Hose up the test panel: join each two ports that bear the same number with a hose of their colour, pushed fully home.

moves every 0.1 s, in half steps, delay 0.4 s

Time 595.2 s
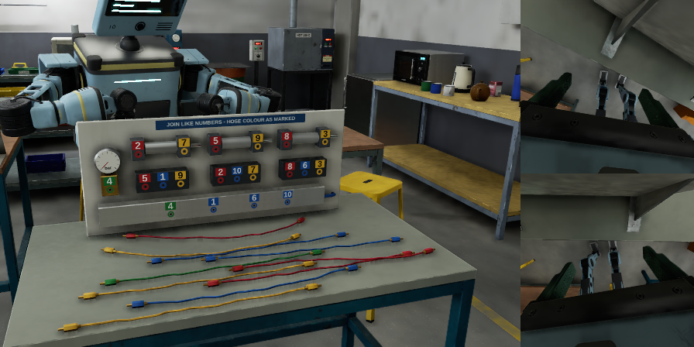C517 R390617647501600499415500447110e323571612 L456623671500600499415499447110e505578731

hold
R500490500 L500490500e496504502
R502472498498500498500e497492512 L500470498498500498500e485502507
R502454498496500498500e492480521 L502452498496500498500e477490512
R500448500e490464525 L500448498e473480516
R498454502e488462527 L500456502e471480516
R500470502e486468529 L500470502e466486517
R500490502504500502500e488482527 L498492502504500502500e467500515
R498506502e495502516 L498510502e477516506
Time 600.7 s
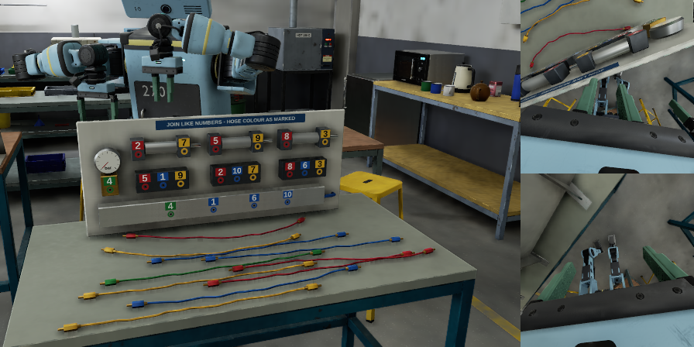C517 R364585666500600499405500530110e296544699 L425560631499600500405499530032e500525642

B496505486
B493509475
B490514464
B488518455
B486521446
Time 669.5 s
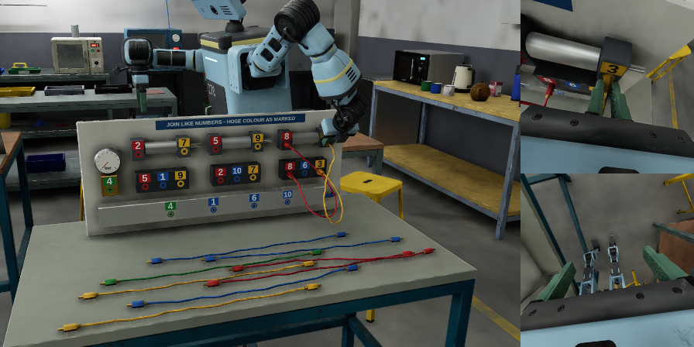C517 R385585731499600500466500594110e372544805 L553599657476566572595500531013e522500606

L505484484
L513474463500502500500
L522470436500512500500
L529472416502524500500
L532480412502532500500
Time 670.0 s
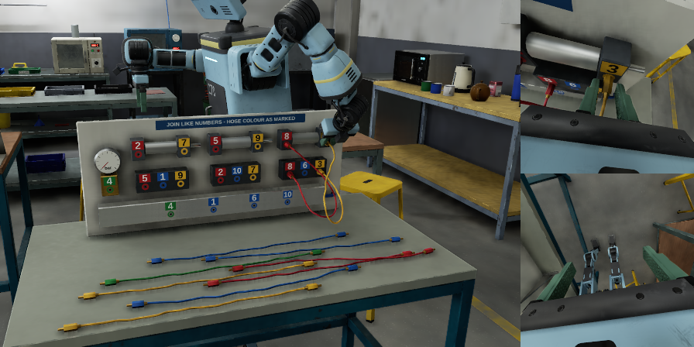C517 R385585731499600500466500594110e372544805 L553598656476566572595500531027e522500606

L529492418500536500500
L527500424500538500500
L526502430502538500500
L521510438500538500500
L517518443500538500500
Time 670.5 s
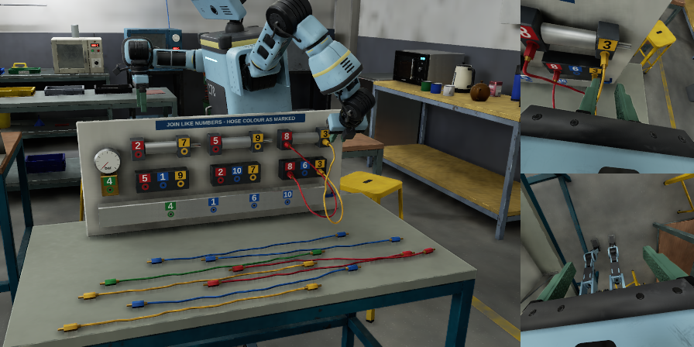C517 R385585731499600500466500594110e372544805 L559591639488565575599500516027e516497606

L512526453500538500500
L507534462500538500500
L500544474500538500500
L496554482500538500500
L491564491500536500500
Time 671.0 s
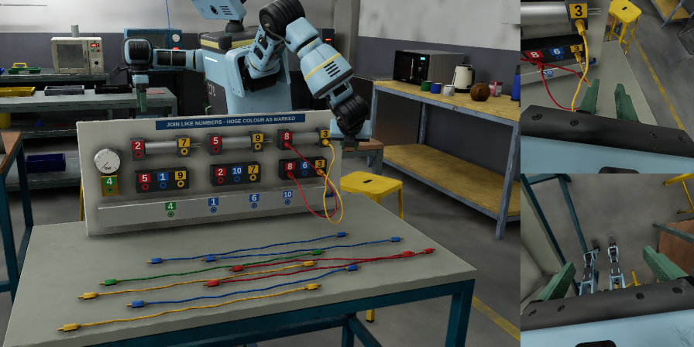C517 R385585731499600500466500594110e372544805 L565593620516565574598500479027e512499603

L486570499500538500500
L484572503500538500500
L484574505500538500500
L484576505500538500500
L482576504500538500500
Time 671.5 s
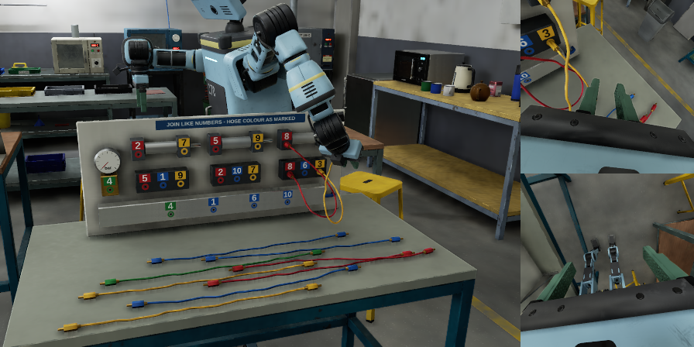C517 R385585731499600500466500594110e372544805 L565606613541565564584500446027e507506598

L482574504500538502500
L482572504500536502500e471566484
L484566505500532502500e491560489
L486558505500528502500e505550492
L490542501500522500500e518534496
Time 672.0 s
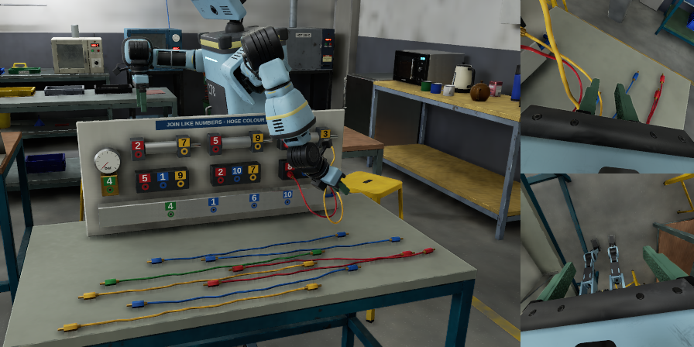C517 R385585731499600500466500594110e372544805 L561627614562564545559499419027e498520592

L494528499500514500500e518524498
L496516498498508502500
hold
L500500500500500500500
hold
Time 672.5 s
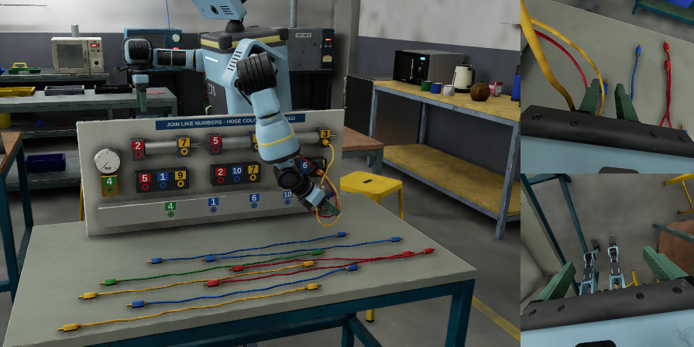C517 R385585731499600500466500594110e372544805 L557643616572564526534500406027e496535589

hold
hold
hold
hold
L510514503e532508499
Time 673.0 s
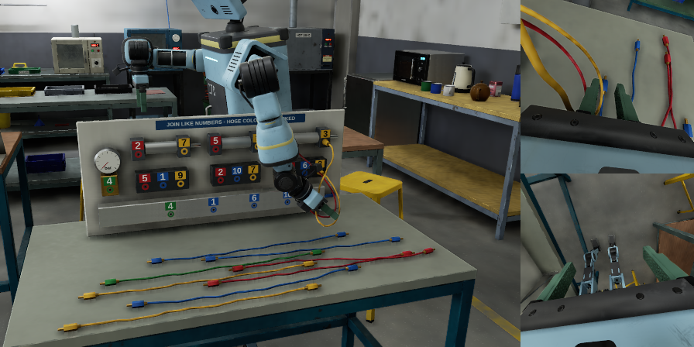C517 R385585731499600500466500594110e373544805 L556645616573565523531500405027e497537589

L522534506500498500500e568524502
L531556509500496500500e596542508
L534566507e613550518
L525560508500498500500
L510546505
L502528500
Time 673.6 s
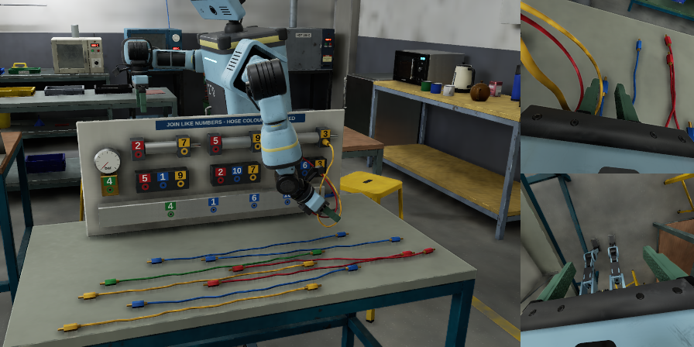C517 R385585731500600500466500594110e372544805 L558649616573565524531500405027e504539589

L498518496
L499514492
hold
hold
L501508492498502502473
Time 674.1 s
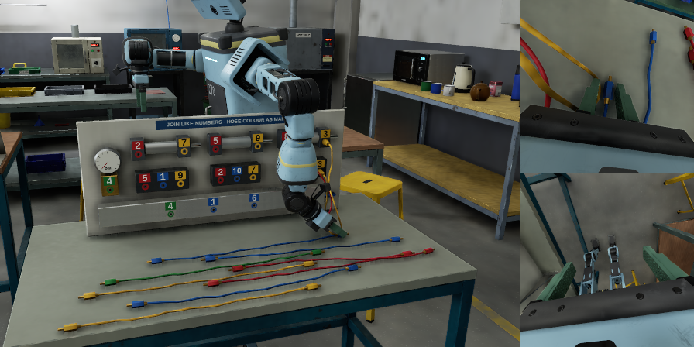C517 R385585731499600499466500594110e372544805 L563662619572564526534501406027e524551593

L501506492
L501504492
hold
L503506490
hold
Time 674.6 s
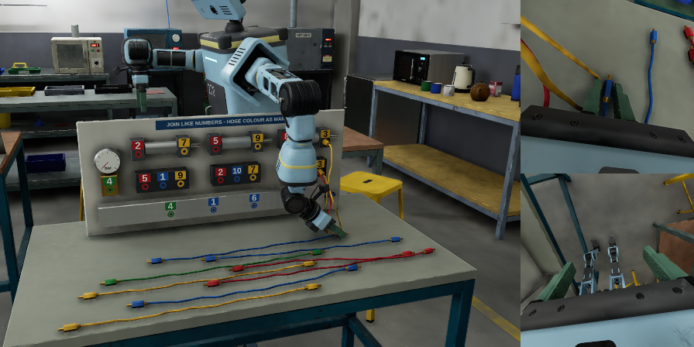C517 R385585731499600499466500594110e372544805 L563662619573563527534501406016e525551593

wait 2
L499484490
L495460486498498502500
L498440478498484502500
L505428470500472500500
L507432464500466500500
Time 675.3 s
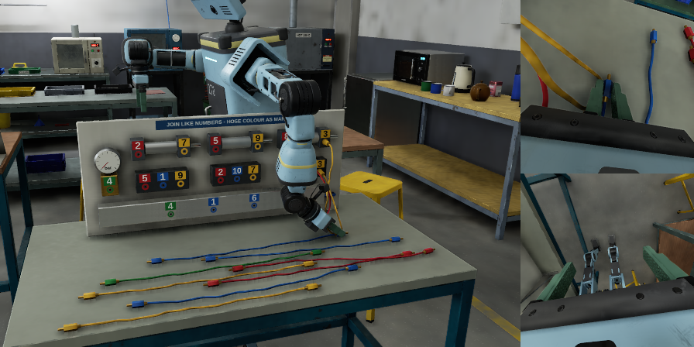C517 R385585731499600499466500594110e372544805 L563662619573563526533501406015e525551593

L509446461500462498500
L511456463500462498500
L509462469500462500500
L502464474500462500500
L494466481500462500500
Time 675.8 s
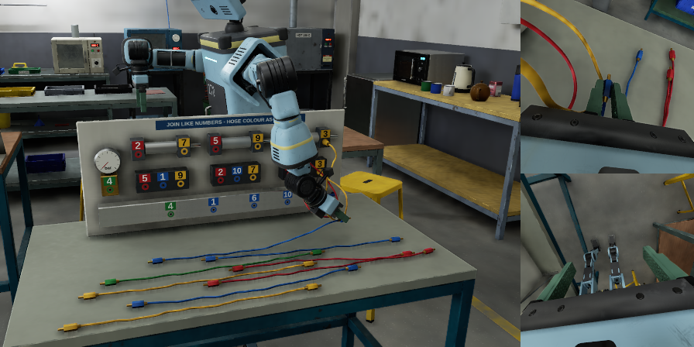C517 R385585731499600500466500594110e372544805 L564645611566564539551500414014e509537589

L487468487500460500500
L483470492500460500500
L478472498500462500500
L472474504500462498500
L465474509500462498500
